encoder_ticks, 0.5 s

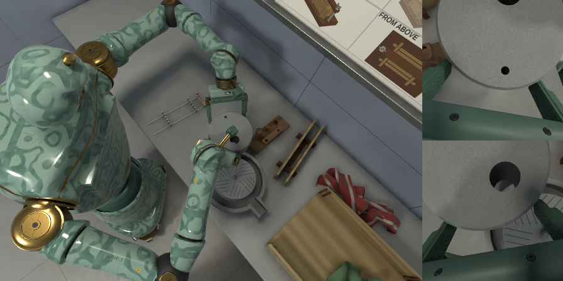R joints 91 20 -73 104 -131 91 -13, 507 46 199, 19 46 -87, 92 -39 -1, 110. L joints 100 56 -83 109 -99 80 -49, 518 169 201, 11 -50 -86, -97 -23 1, 110. Torso joints 239. Base. Camera 480 -260 982, -1 40 -92, 100 7 2
3086,2274,1222,3231,553,3085,1904,110,3191,2681,1103,3283,924,2959,1494,110,239,0,0,2048

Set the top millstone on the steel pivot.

3079,2264,1233,3234,549,3062,1906,105,3182,2680,1114,3293,948,2943,1471,105,240,22,-63,1965
